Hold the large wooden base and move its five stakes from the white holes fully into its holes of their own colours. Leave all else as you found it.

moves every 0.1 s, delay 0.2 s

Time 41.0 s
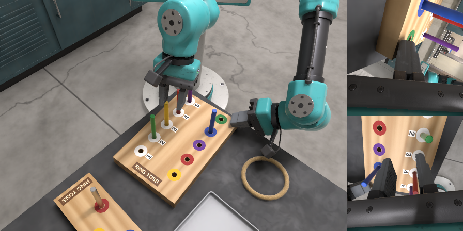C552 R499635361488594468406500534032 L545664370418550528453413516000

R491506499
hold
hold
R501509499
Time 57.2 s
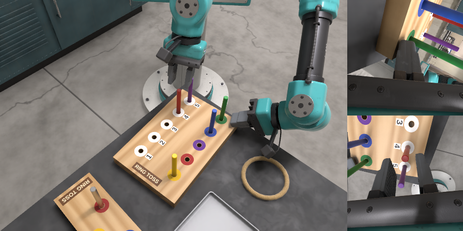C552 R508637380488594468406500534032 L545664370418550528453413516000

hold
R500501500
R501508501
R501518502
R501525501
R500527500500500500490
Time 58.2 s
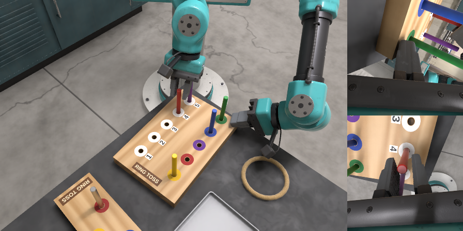C552 R509650381488594468406500534022 L545664370418550528453413516000

hold
R500500500500500500478
hold
hold
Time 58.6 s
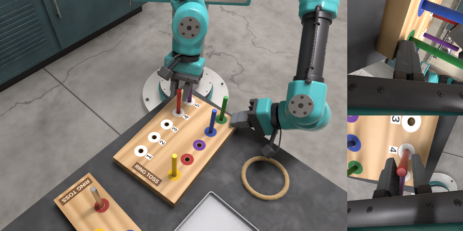C552 R508650381488594468406500534022 L545664370418550528453413516000

hold
hold
R500495500
R500488500
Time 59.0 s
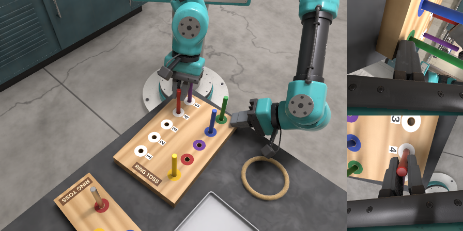C552 R508650381488594468406500534011 L545664370418550528453413516000

R501479500
R501473498
R502473487
R503479474
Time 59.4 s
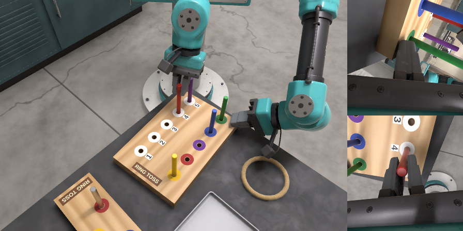C552 R509644381488594468406500534011 L545664370418550528453413516000

R506488463
R507496455
R507501453
R506502454
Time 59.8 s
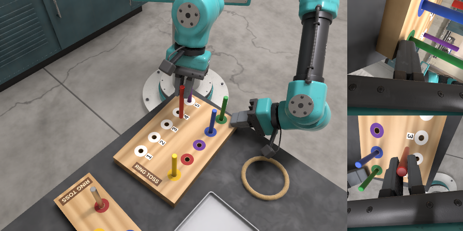C552 R511636366488594468406500534011 L545664370418550528452413516000

R506504456
R505507460
R503511472
R502515485
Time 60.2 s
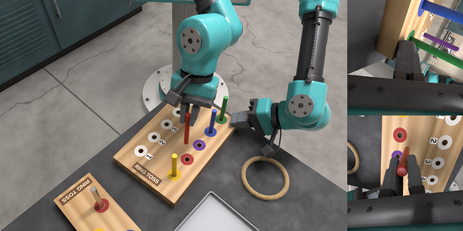C552 R513638347488594468406500534011 L545664370418550528452413516000

R501510495
R500504498500500500500
hold
hold
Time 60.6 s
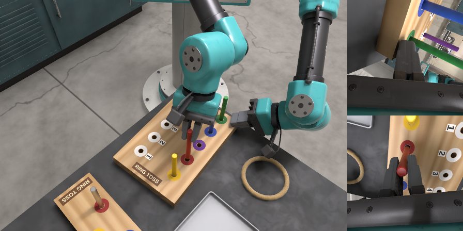C552 R513642343488594468406500534011 L545664370418550528452413516000

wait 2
R499502500
R499504500
R500505500
R500507500
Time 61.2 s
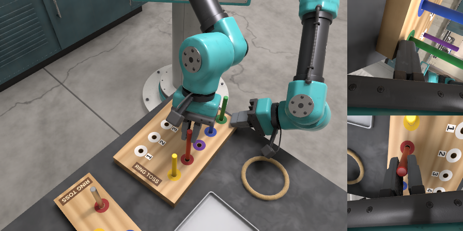C552 R513643343488594468406500534011 L545664370418550528452413516000

R500509499
R500511499
R500511500
R500510500
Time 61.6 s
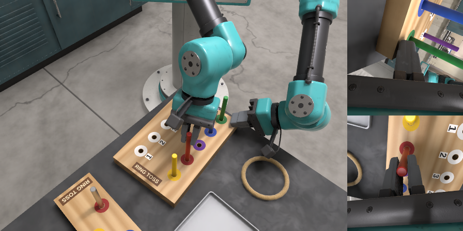C552 R513646343488594468406500534011 L545664370418550528452413516000

R500509500
R500507500
hold
hold
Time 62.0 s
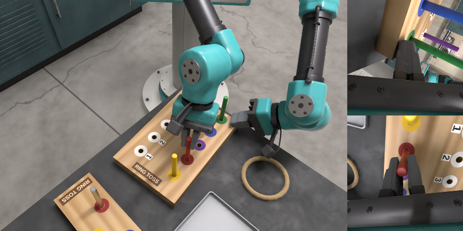C552 R513651343488594468406500534011 L545664370418550528452413516000

R500500500
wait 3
R500500500500500500510
R500500500500500500509
hold
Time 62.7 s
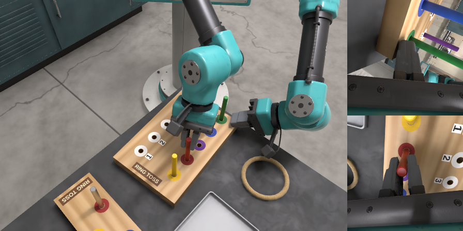C552 R513651343488594468406500534012 L545664370418550528452413516000

hold
R500498499500500500511
R500492499
R500483500
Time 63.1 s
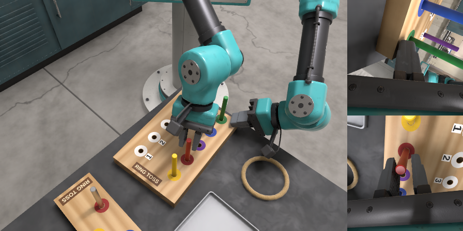C552 R513650343488594468406500534021 L545664370418550528452413516000

R500472500
R500468507
R501472523
R502481539
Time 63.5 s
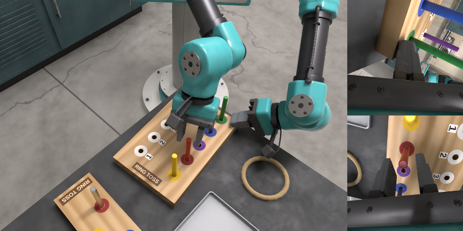C552 R513641343488594467406500534032 L545664370418550528453413516000

R503491548
R503499552
R503501554
R503501553
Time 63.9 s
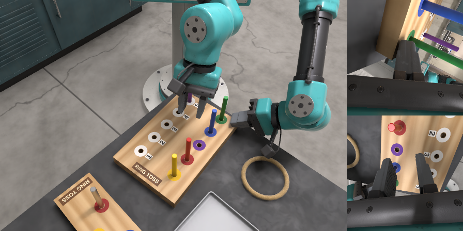C552 R514634361488594467406500534032 L545664370418550528453413516000

R503502552
R503504545
R502508533
R501509520
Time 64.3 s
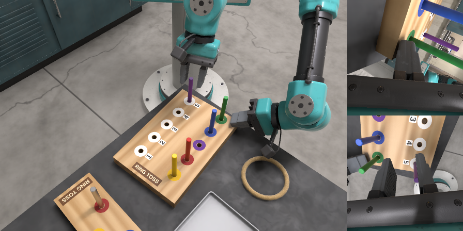C552 R516634384488594467406500534032 L545664370418550528453413516000

R500505508
R500502502
hold
hold
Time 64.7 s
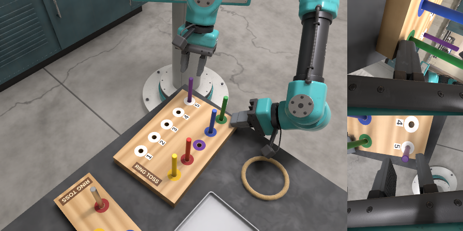C552 R516637391488594468406500534032 L545664370418550528453413516000

R501509500
R502519501
R501526501
R500527500500500500490
R499522500
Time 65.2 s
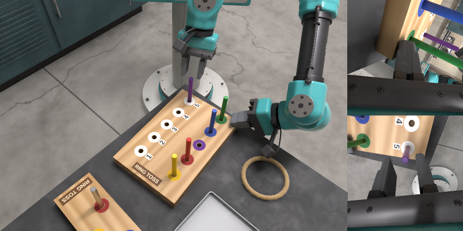C552 R517641391488594468406500534032 L545664370418550528453413516000

R500513500
R500506500
hold
hold
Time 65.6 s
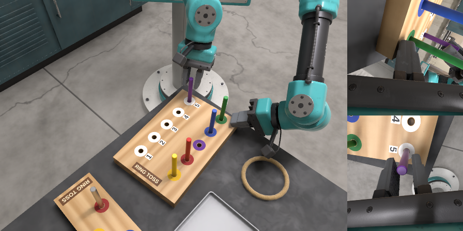C552 R517650392488594468406500534022 L545664370418550528453413516000

R500500499500500500478
hold
R500500500
hold
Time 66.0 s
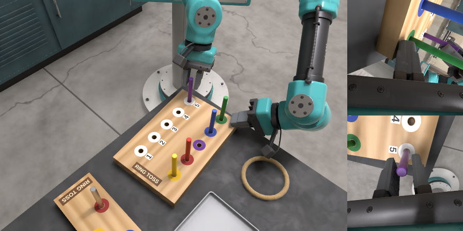C552 R517650392488594468406500534015 L545664370418550528453413516000

R500499500
R500494500
R500486500
R501478500
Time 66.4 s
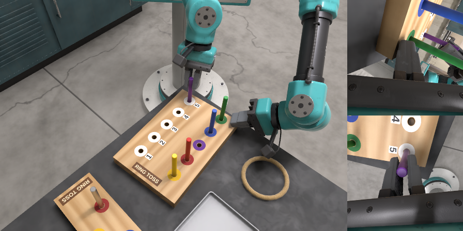C552 R517650392488594468406500534011 L545664370418550528453413516000

R501474498
R502475486
R503480473
R505489462
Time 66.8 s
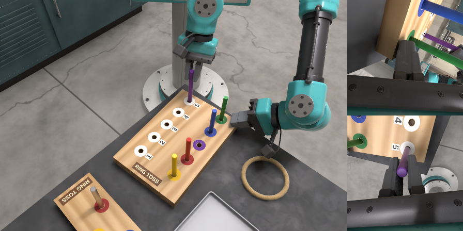C552 R517642391488594468406500534011 L545664370418550528453413516000

R505496455
R505501452
R505502453
R507504456
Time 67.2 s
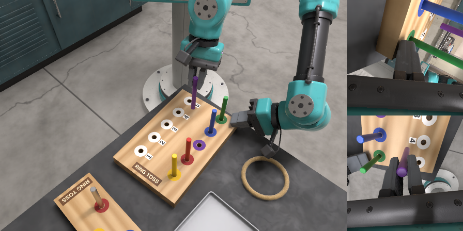C552 R519636373488594468406500534011 L545664370418550528452413516000

R508507462
R506512474
R502514486
R500510494
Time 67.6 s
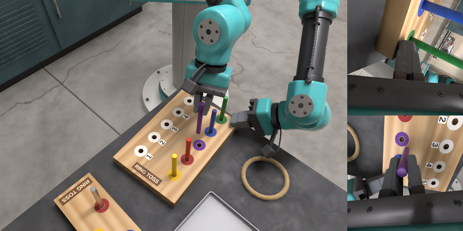C552 R521639356488594468406500534011 L545664370418550528452413516000

hold
R500500500
hold
hold
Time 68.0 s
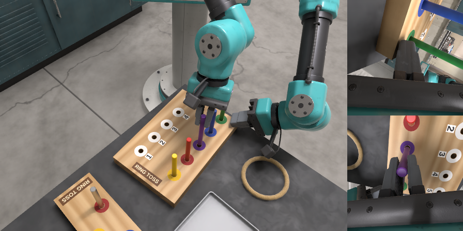C552 R522642353488594468406500534011 L545664370418550528452413516000

hold
R500501500
R500503499
R499505499
R499507499
R500509500
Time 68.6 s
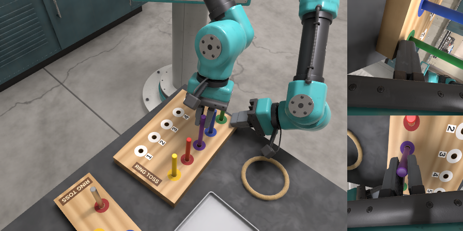C552 R521644353488594468406500534011 L545664370418550528452413516000

R501511500
R500512500
R500511500
R500508500
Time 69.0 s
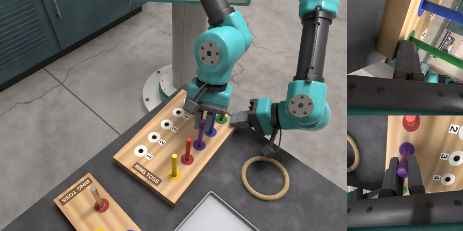C552 R521648353488594468406500534011 L545664370418550528452413516000

R500506500
hold
hold
R500501500
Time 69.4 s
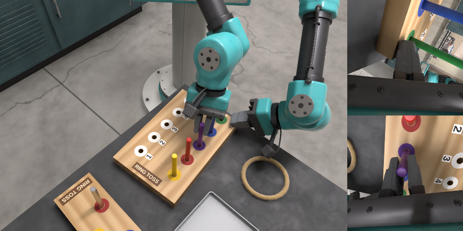C552 R521651353488594468406500534011 L545664370418550528452413516000

R500503500
R500505500
R500500500
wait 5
R500500500500500500510
R500500499500500500509
hold
R500501500
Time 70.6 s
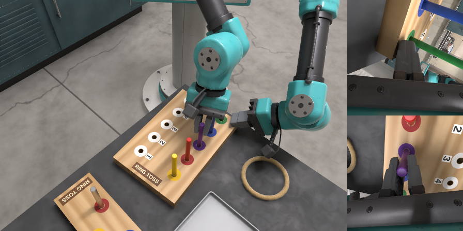C552 R521651353488594467406500534013 L545664370418550528452413516000

R500500500500500500512
R500494500
R500486500
R500476500 L500500500
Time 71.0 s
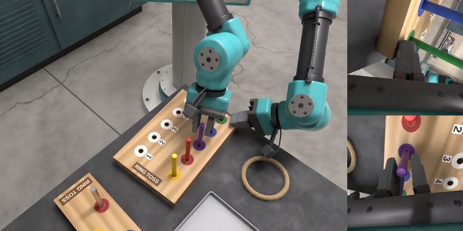C552 R521650353488594468406500534026 L545664370418550528452413516000

R500468500501500500528 L500492500
R496460503 L507479498
R490456505500500500500 L516470495499500499540
R481460510 L524466492
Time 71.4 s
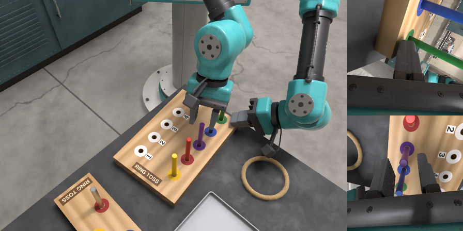C552 R521639353488594468406500534046 L545661370418551528452414516000

R473469515 L528467491
R474478514 L528469492
R481486510 L526472492
R490494505 L519479494
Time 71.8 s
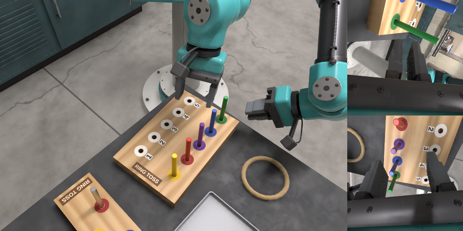C552 R514624358488594468406500534060 L554649367419552527451414517015

R496497502 L514484496
L507492498
hold
R500500500 L500500500
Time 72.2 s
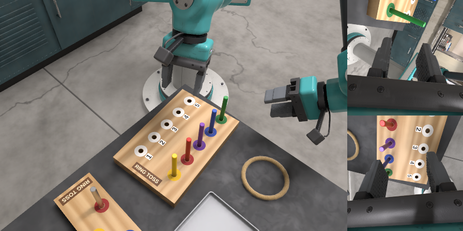C552 R508620360488594468406500534060 L564638364419552527451414517040

hold
hold
hold
hold
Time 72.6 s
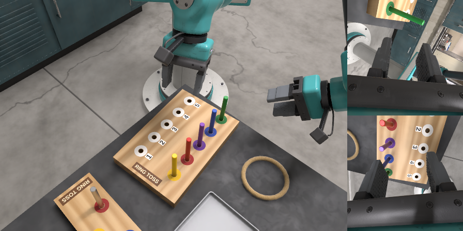C552 R508620360488594468406500534060 L564638364419552527451414517040

hold
hold
hold
hold
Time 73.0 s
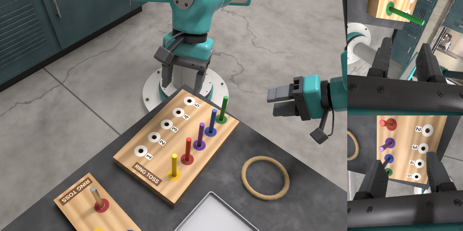C552 R508620360488594468406500534060 L564638364419551527451414517040

done
